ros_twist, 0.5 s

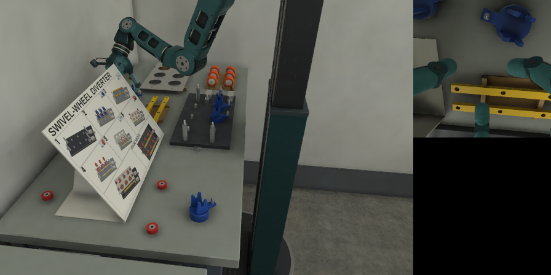R 469 -80 106, 1 7 -100, -44 -90 -6, 62, tips 0 -39 153, 34 19 152, -34 20 152. Base. Camera 5 955 632, 12 -83 -55, -99 -14 1

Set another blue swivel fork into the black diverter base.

twist: {linear: {x: 0.089, y: 0.117, z: -0.014}, angular: {x: 0.02, y: -0.20, z: 1.06}}
gripper: {position: 0.062}
thumb: {thumb_x: 0.000, thumb_y: 0.000, thumb_z: 0.000}
index: {index_x: 0.000, index_y: 0.000, index_z: 0.000}
middle: {middle_x: 0.000, middle_y: 0.000, middle_z: 0.000}
cmd_vel: {linear: {x: 0.000, y: 0.000}, angular: {z: 0.000}}
